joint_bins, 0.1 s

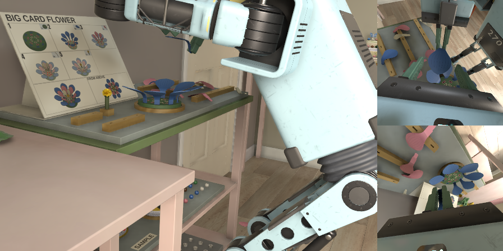R joints 133 53 -82 134 96 -69 -154, 413 -108 996, 24 45 -86, -85 52 3, 11. L joints 130 18 -82 80 -43 82 -65, 464 -42 1051, -44 -55 -71, -77 64 -1, 77. Torso joints 345. Base. Camera -219 1121 1085, 44 -86 -25, -88 -47 5

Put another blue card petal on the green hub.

128 128 128 128 128 128 128 20 127 128 128 130 127 126 129 179 128 128 128 128
